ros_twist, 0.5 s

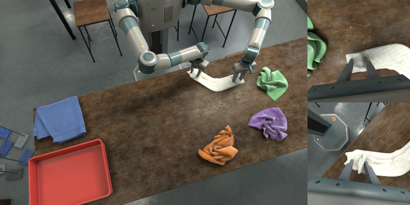R 477 142 19, 0 0 -100, 82 58 0, 42. L 608 403 20, 9 0 -100, 0 -100 0, 42. Base. Camera 1141 -301 1238, -40 7 -91, 27 96 -4

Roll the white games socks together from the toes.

right_twist: {linear: {x: -0.009, y: -0.006, z: 0.009}, angular: {x: 0.00, y: 0.00, z: 0.00}}
right_gripper: {position: 0.042}
left_twist: {linear: {x: 0.001, y: 0.010, z: 0.009}, angular: {x: 0.00, y: 0.00, z: 0.00}}
left_gripper: {position: 0.042}
cmd_vel: {linear: {x: 0.000, y: 0.000}, angular: {z: 0.000}}
